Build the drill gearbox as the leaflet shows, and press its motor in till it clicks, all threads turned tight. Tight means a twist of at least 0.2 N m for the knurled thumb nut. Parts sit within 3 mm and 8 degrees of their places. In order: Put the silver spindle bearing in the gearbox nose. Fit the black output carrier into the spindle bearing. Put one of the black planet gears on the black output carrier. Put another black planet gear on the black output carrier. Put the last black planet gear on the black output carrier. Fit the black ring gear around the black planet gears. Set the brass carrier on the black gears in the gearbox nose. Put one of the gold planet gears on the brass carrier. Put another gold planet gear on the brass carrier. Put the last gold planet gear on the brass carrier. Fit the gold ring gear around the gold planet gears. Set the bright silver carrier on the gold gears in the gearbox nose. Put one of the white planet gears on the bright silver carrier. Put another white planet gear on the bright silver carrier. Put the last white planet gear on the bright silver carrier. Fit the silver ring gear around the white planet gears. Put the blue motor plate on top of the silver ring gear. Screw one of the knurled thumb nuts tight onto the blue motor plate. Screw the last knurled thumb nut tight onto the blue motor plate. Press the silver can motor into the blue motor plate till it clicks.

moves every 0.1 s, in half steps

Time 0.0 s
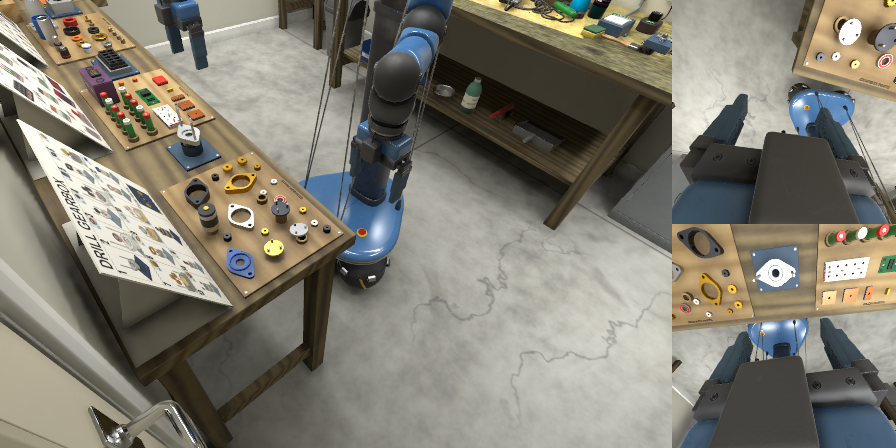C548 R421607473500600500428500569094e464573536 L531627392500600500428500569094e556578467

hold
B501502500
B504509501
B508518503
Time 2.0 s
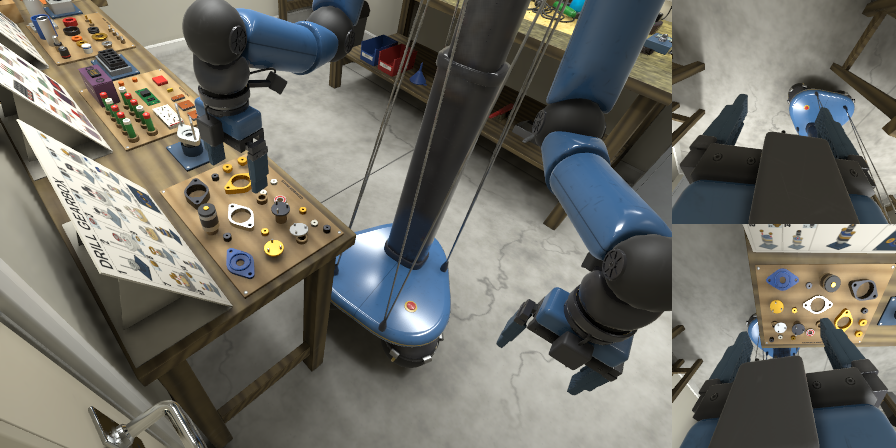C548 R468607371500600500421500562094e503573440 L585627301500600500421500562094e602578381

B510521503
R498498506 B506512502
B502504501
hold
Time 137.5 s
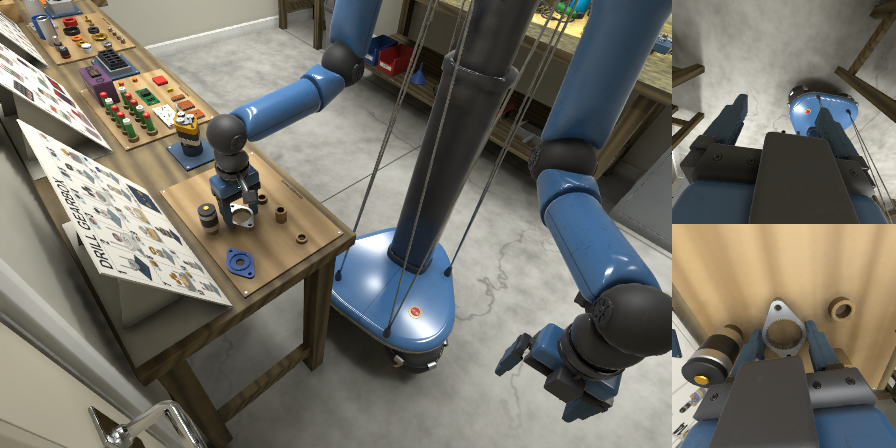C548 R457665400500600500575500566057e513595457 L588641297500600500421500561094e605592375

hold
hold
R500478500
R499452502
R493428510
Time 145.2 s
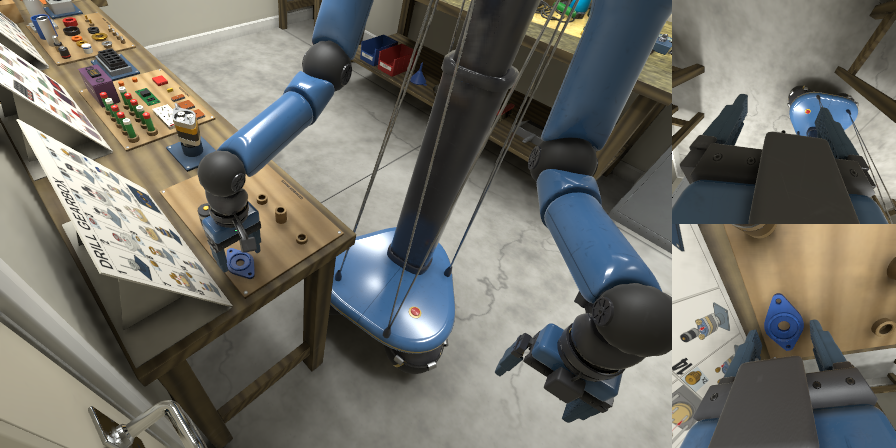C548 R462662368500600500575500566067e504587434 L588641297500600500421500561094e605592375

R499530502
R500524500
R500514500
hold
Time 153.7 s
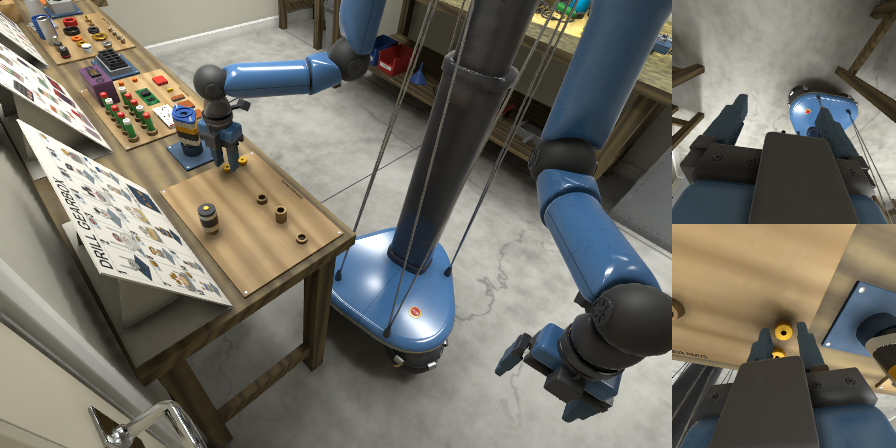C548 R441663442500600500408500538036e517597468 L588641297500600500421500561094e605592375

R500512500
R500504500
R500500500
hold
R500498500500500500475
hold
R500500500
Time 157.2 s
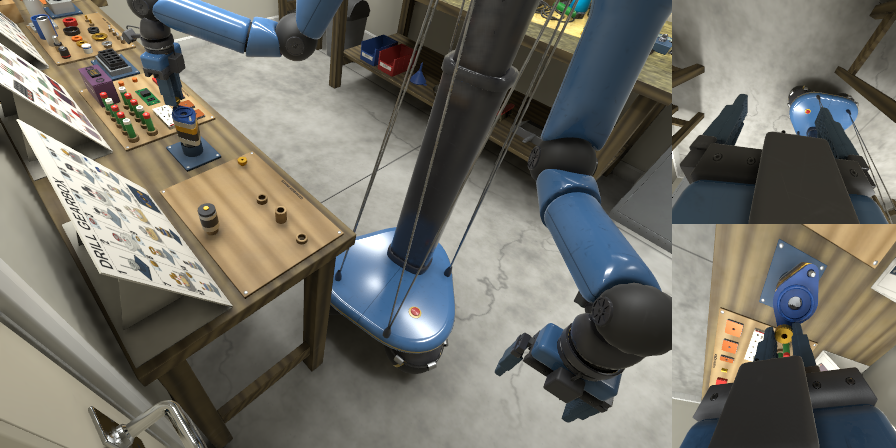C548 R407633469500600500476500403023e486588470 L588641297500600500421500561094e605592375

R502504501
hold
hold
R502504501500550500500
R502504499500600500500
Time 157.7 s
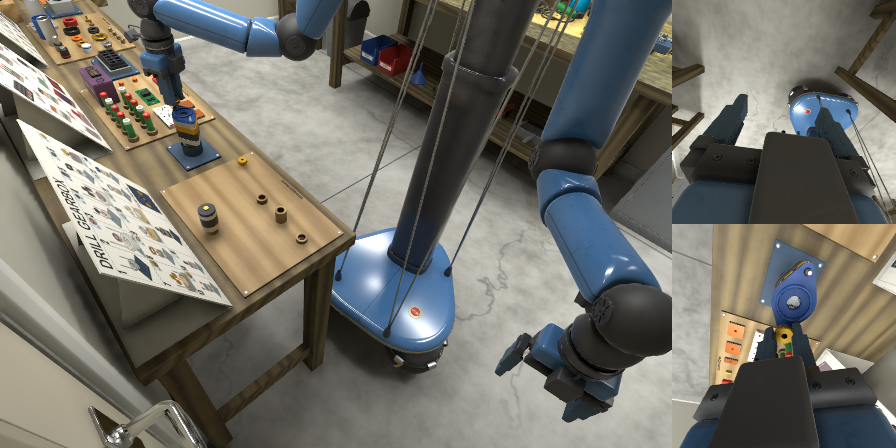C548 R407633469500600500470500404023e486588470 L588641297500600500421500561094e605592375

R502504499500616500500
R501504498500616500500
R501504498498616499500
R501504498498616499500
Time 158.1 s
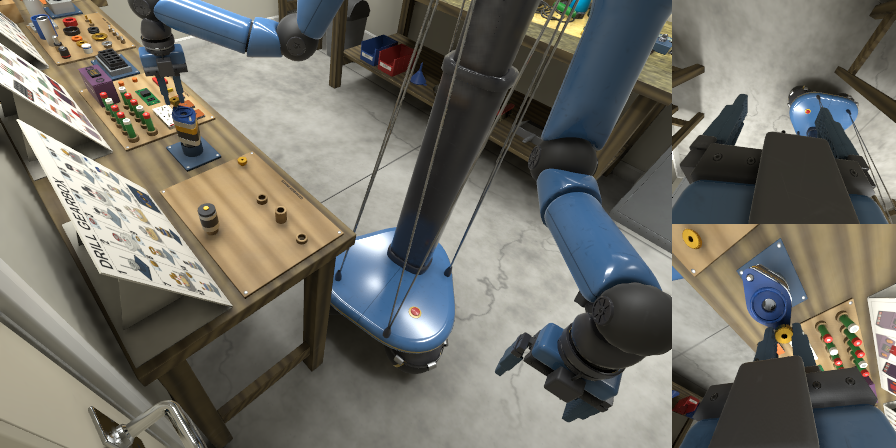C548 R407633469499600500404499472023e486588470 L588641298500600500421500561094e605592375

R499504498498618499500
R499504498500618500500
R499504498500616500500
R499504498498618499500
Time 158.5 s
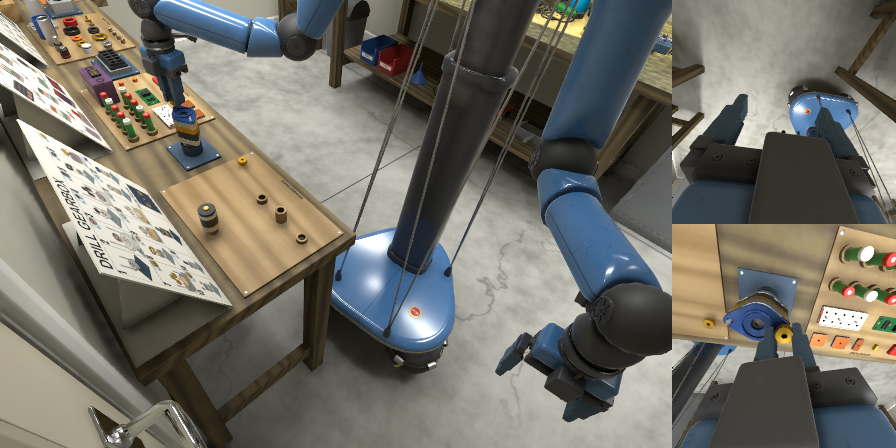C548 R407633469500600500418499557023e486588470 L588641298500600500421500561094e605592375

R497504497498618499500
R496504499498616499500
R496504499498616499500
R496504499500618500500
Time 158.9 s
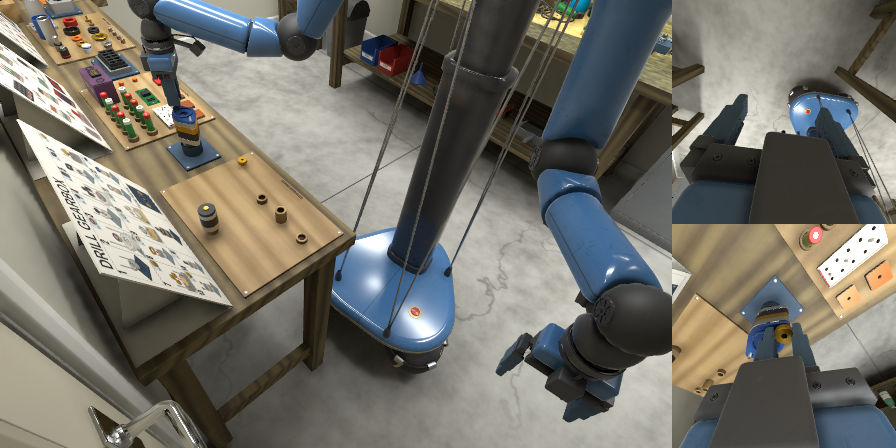C548 R407633469500600500492500600023e486588470 L588641297500600500421500561094e605592375

R496504499500618500500
R496504501499618502500
R496504501499616502500
R496504501499616502500
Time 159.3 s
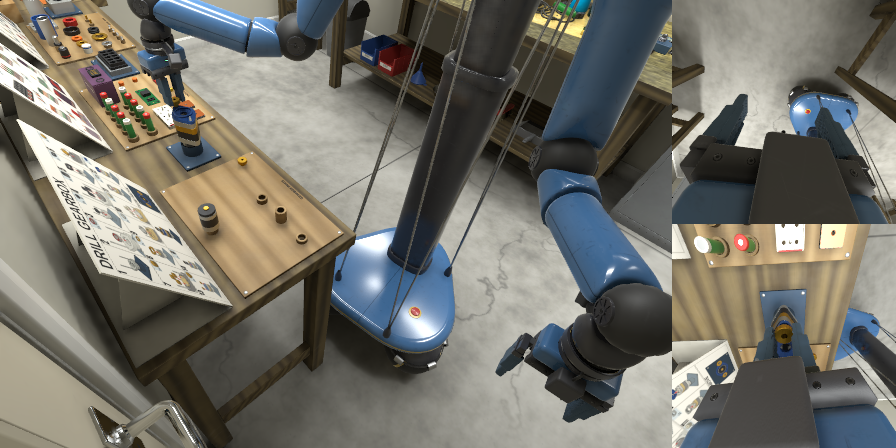C548 R407633469500600500565500576023e486588470 L588641297500600500421500561094e605592375

R498504501500618500500
R498504501500618500500
R498504501499618502500
R499504502499616502500
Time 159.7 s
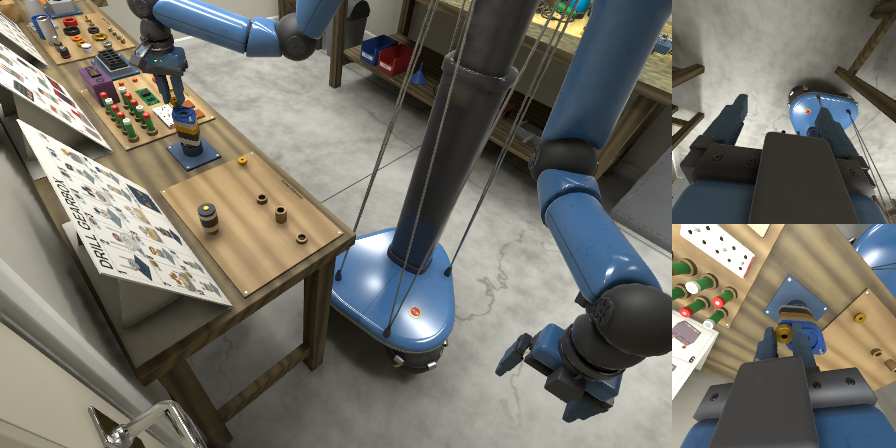C548 R407633469500600500599500486023e486588470 L588641297500600500421500561094e605592375

R499504502500618500500
R499504502500618500500
R499504502500618500500
R501504502500610500500
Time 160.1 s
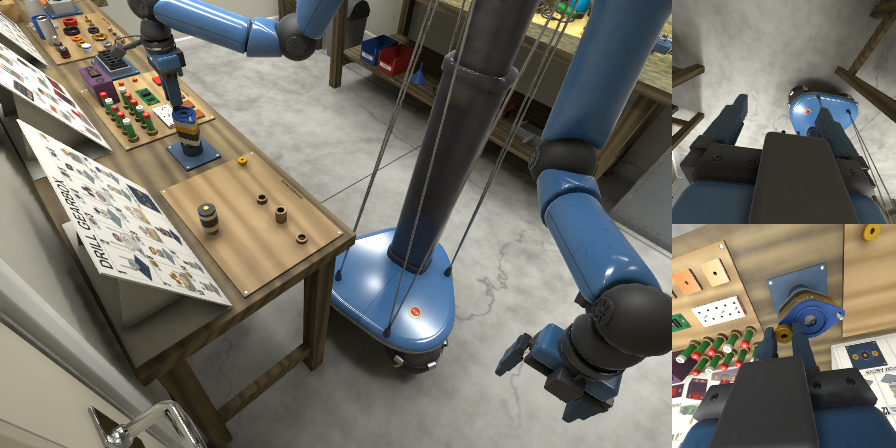C548 R407634469500600500551500414023e486588470 L588641297500600500421500561094e605592375

R501504502500568500500
R501504502500524500500
hold
hold
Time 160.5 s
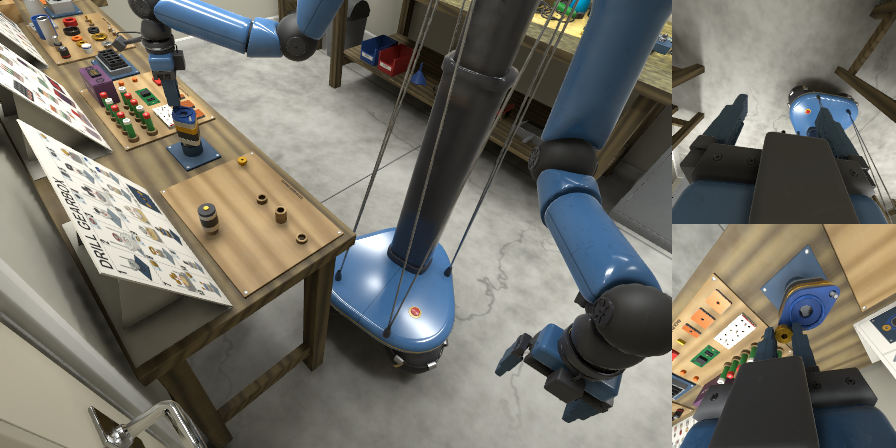C548 R407634469499600500524500403023e486588470 L588641297500600500421500561094e605592375

R500500500500500500500
hold
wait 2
R499500502500500500510
hold
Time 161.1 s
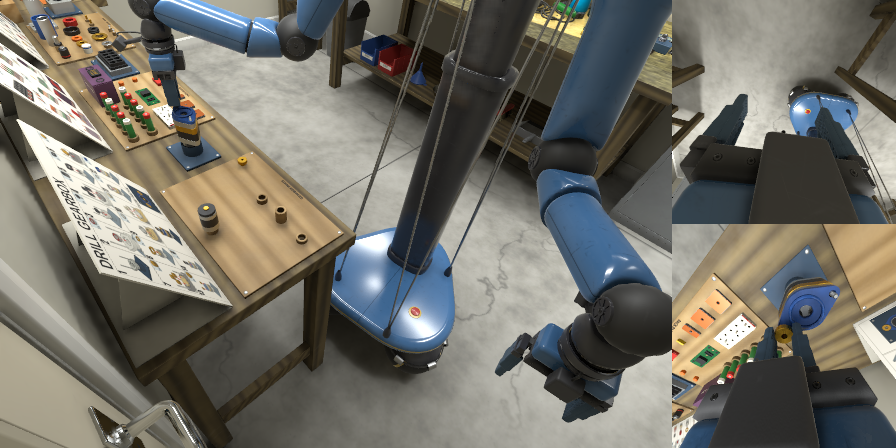C548 R407634469499600500524500403023e486588470 L588641297500600500421500561094e605592375

hold
hold
R500500500500496500500
R502500501501460498500
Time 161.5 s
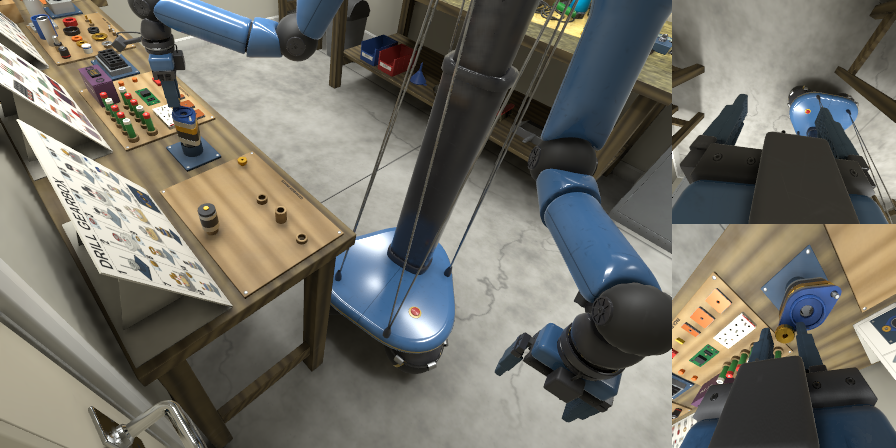C548 R407634469499600500525500403033e486588470 L588641297500600500421500561094e605592375

R502502501501414498500
R502502501500390500500
R500500500499384502500
R500500500499384502500
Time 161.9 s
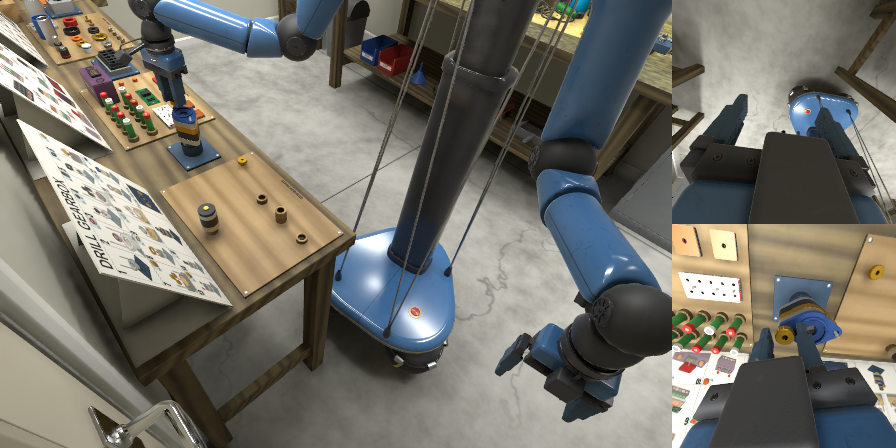C548 R407634469500600500590500457033e486588470 L588641297500600500421500561094e605592375

R500500500500384500500
R500498500500384500500
R500498500500384500500
R502500501500384500500
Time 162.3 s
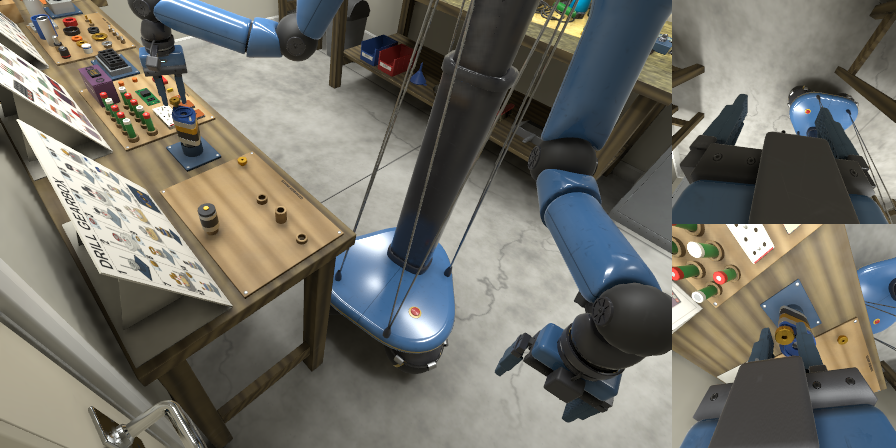C548 R407634469500600500590500544033e486588470 L588641297500600500421500561094e605592375

R502500501500384500500
R500498500500384500500
R500498500500384500500
R500500500500384500500
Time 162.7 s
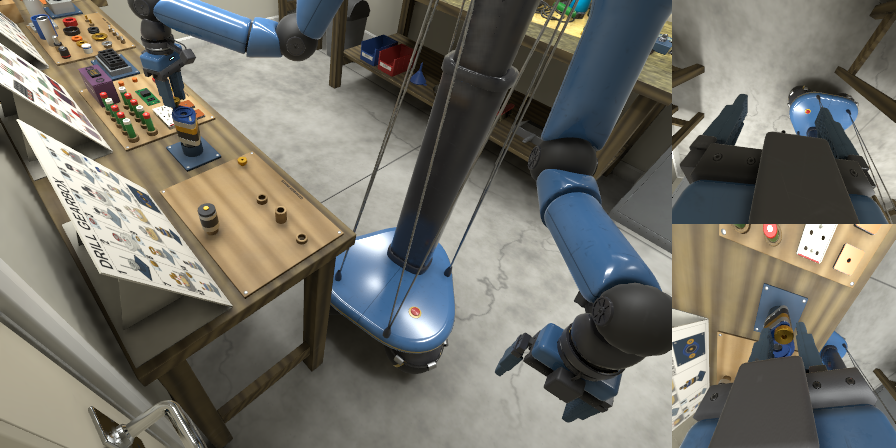C548 R407634469500600500522500598033e486588470 L588641297500600500421500561094e605592375

R500500500500384500500
R500498500500384500500
R500498500499384502500
R500500500499382502500
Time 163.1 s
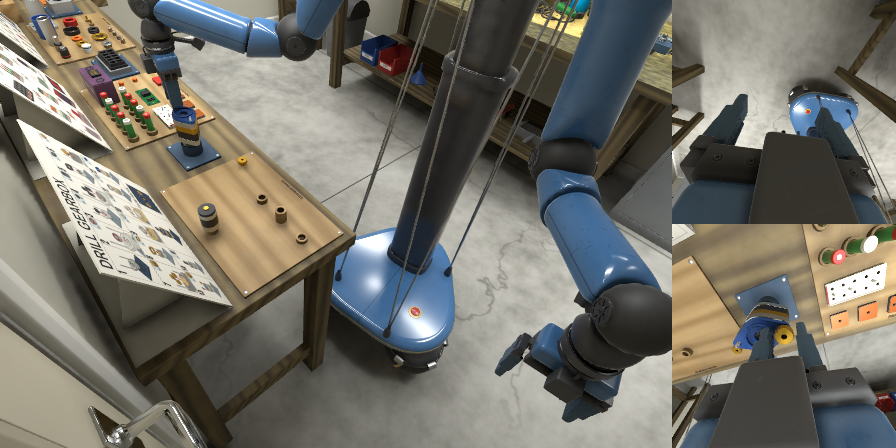C548 R407634469500600499437500578033e486588470 L588641297500600500421500561094e605592375

R500500500502382501500
R500498500502384501500
R500498500500384500500
R502500501500384500500
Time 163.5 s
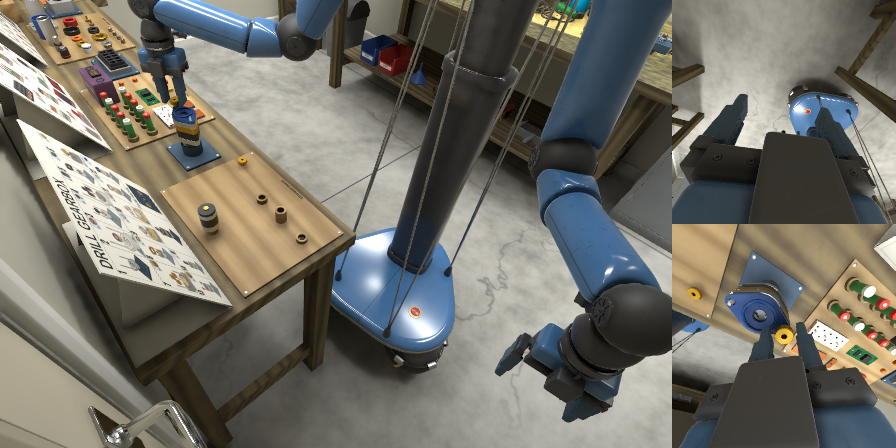C548 R407634469500600500400500500033e486588470 L588641297500600500421500561094e605592375

R500500500500384500500
R500498500500384500500
R500498500500384500500
R499500502500384500500
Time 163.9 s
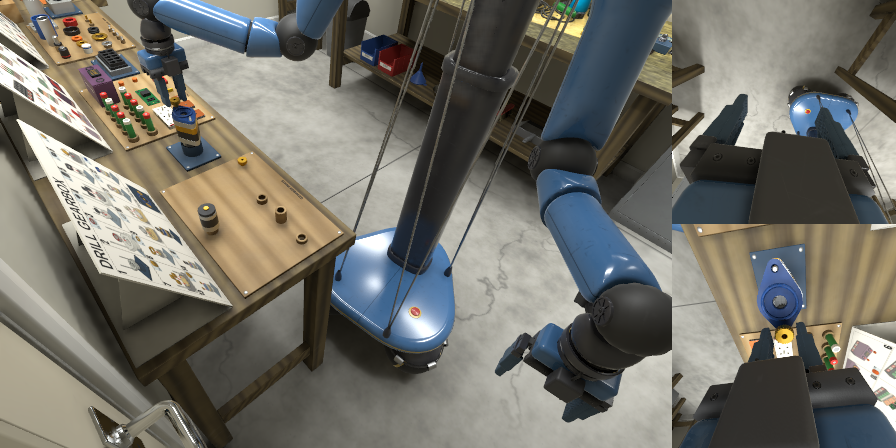C548 R407634469500600500429500429033e486588470 L588641297500600500421500561094e605592375

R500500500500386500500
R500498500499424502500
R500498500499470502500
R502500501500494500500
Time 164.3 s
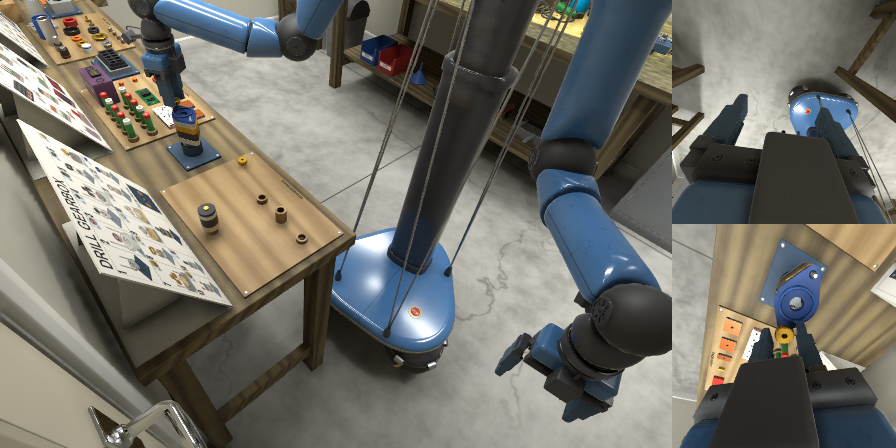C548 R407633469500600500479500402033e486588470 L588641297500600500421500561094e605592375

hold
R500500500500500500478
hold
hold
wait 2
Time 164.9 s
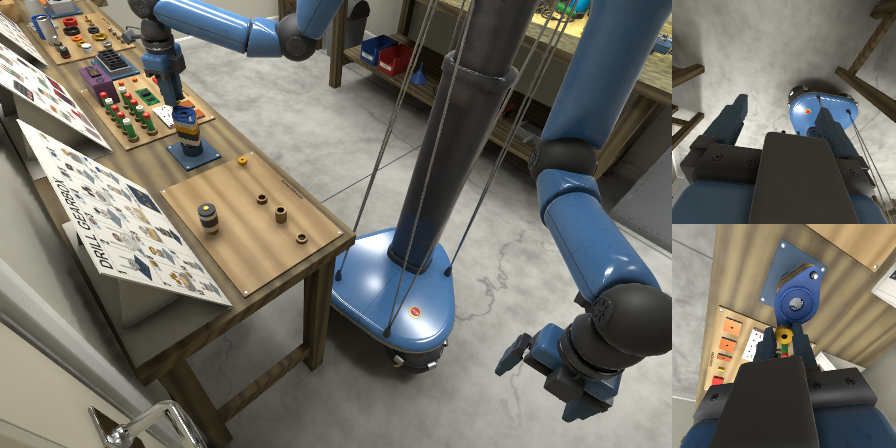C548 R407634469500600500479500402024e486588470 L588641297500600500421500561094e605592375

hold
R500500500500504500500
R500500500500542500500
R501500502500588500500
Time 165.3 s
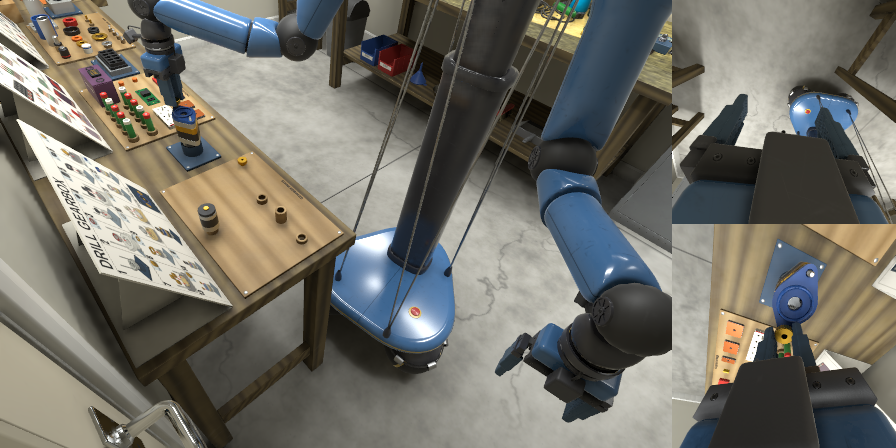C548 R407634469500600500466500406023e486588470 L588641297500600500421500561094e605592375

R501500502500610500500
R500500500500616500500
R500500500500616500500
R500500500500616500500
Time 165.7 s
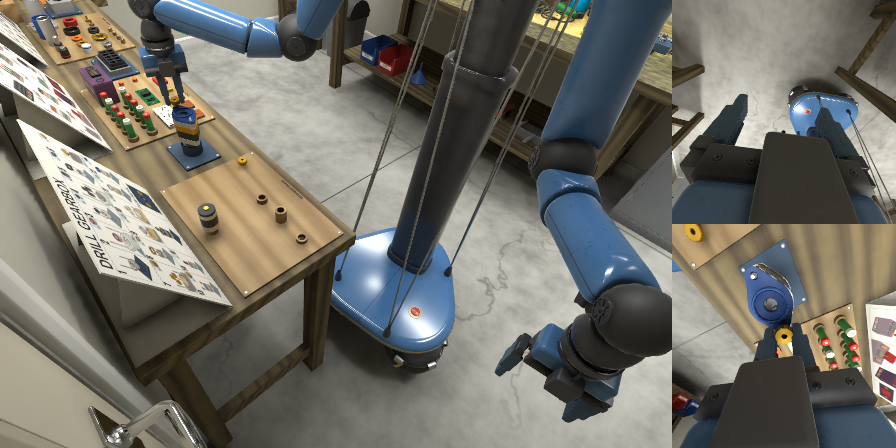C548 R407634469500600500406500465023e486588470 L588641297500600500421500561094e605592375

R500500500500616500500
R500500500498616499500
R500500500498618499500
R499500502500618500500
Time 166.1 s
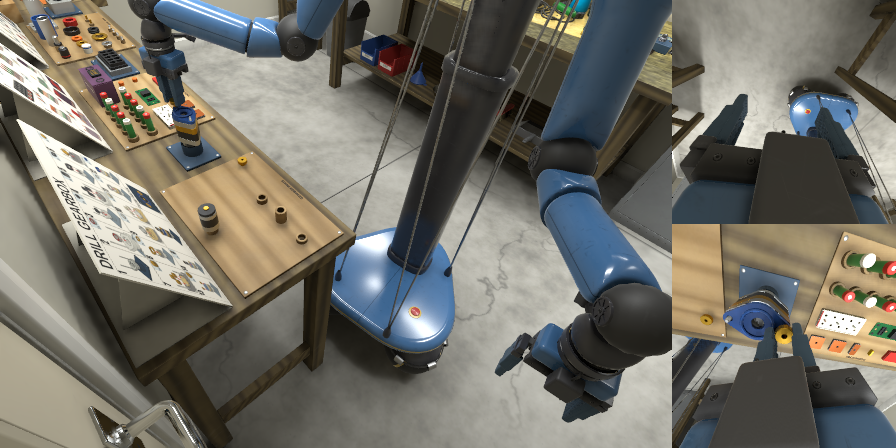C548 R407634469500600500415500552023e486588470 L588641297500600500421500561094e605592375

R499500502500616500500
R500500500500616500500
R500500500500616500500
R500500500498616499500
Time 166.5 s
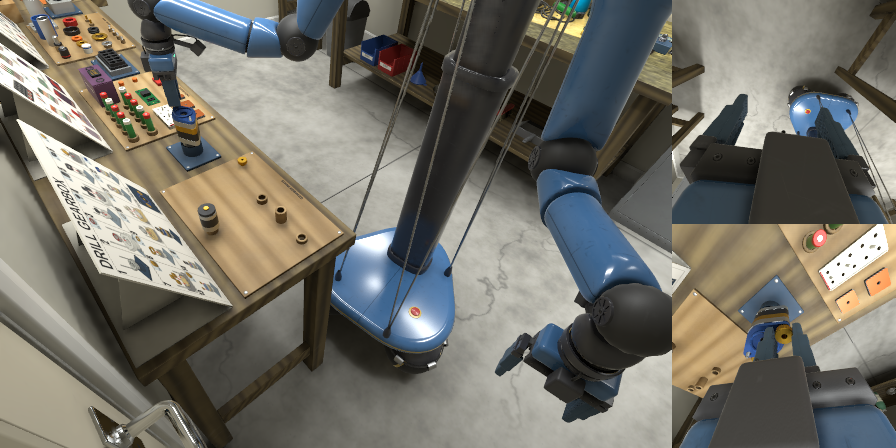C548 R407634469500600500487500599023e486588470 L588641297500600500421500561094e605592375

R499500502498616499500
R499500502500618500500
R499500502500616500500
R499500502500616500500
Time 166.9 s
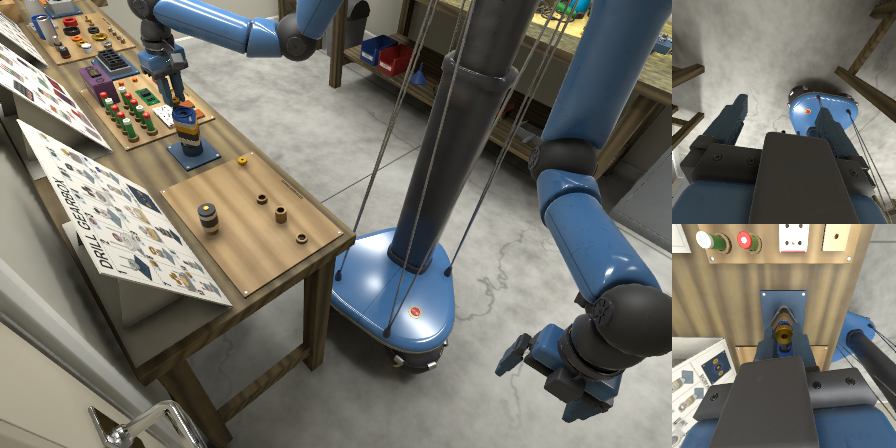C548 R407634469500600500569500572023e486588470 L588641297500600500421500561094e605592375

R499500502500618500500
R499500502500616500500
R499500502500616500500
R499500502500618500500
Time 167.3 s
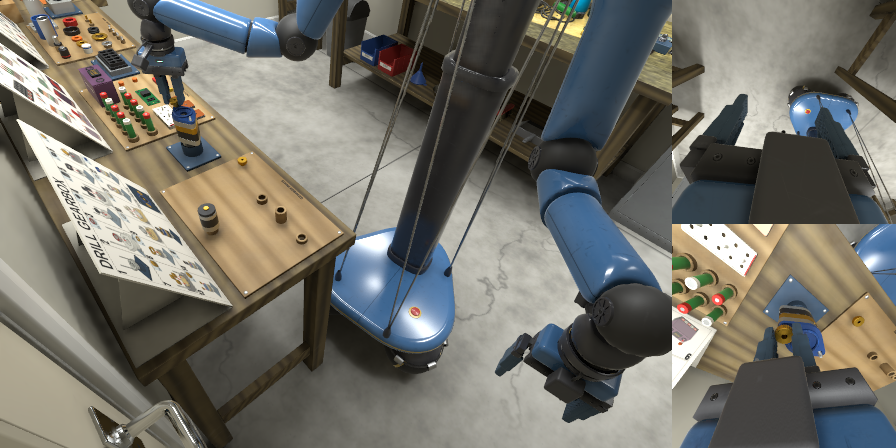C548 R407634469500600500600500490023e486588470 L588641297500600500421500561094e605592375

R499500502500616500500
R499500502500616500500
R499500502500616500500
R501500502500612500500
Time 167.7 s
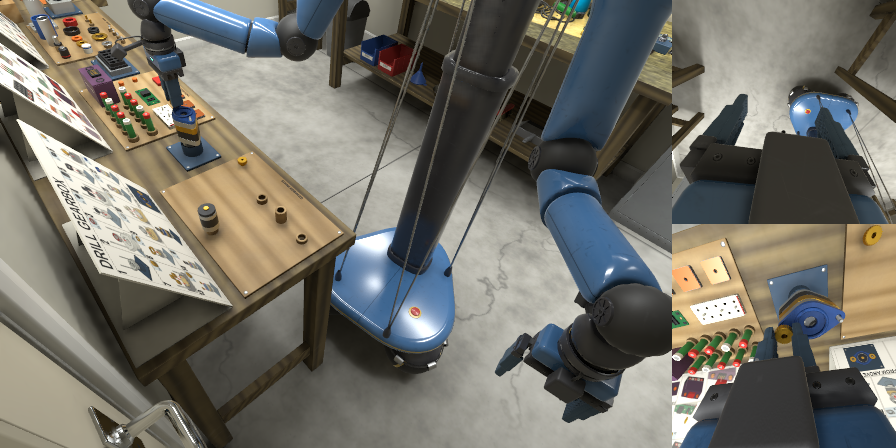C548 R407634469500600500555500416023e486588470 L588641297500600500421500561094e605592375

R501500502500576500500
R501500502500530500500
hold
hold
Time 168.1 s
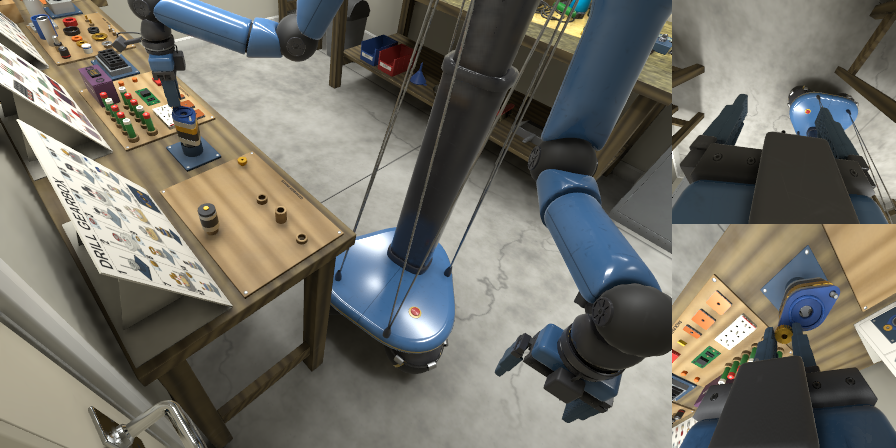C548 R407634469500600500523500403023e486588470 L588641297500600500421500561094e605592375

R499500502500500500510
hold
hold
hold
hold
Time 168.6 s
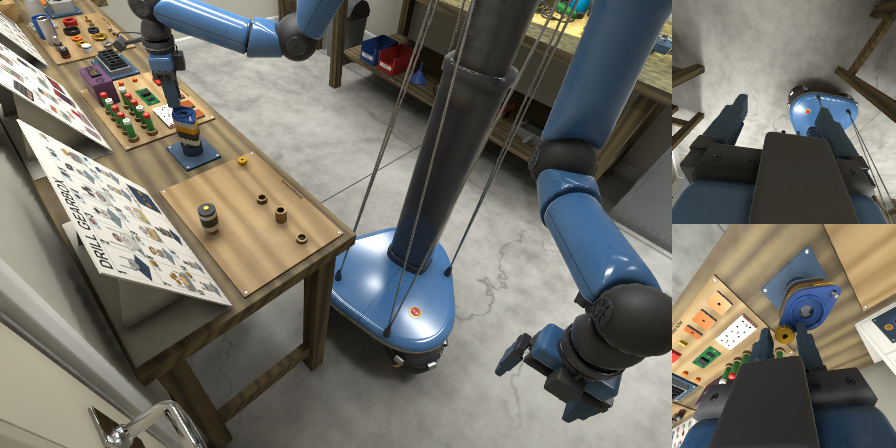C548 R407634469500600500522500403033e486588470 L588641297500600500421500561094e605592375

R502500501
R502500499500480500500
R501498498500434500500
R500498500500398500500
